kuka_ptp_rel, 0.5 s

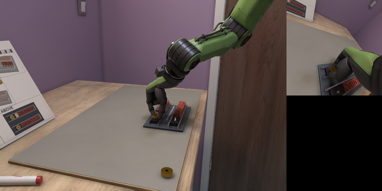R joints -24 38 112 -94 105, 279 -431 44, 0 2 -100, -1 -100 -2, 10, tips 15 29 124, 16 63 125, 7 45 63, -11 43 56. Torso joints 887. Base. Camera 711 135 320, -53 -79 -29, -83 56 0

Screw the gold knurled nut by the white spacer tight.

PTP_REL {A1 -12.81, A2 9.78, A3 2.84, A4 25.60, A5 -13.19}
GRIP(14.8)
SET_thumb({thumb_x -0.6, thumb_y -10.9, thumb_z 2.2})
SET_index({index_x -0.8, index_y 9.5, index_z 2.2})
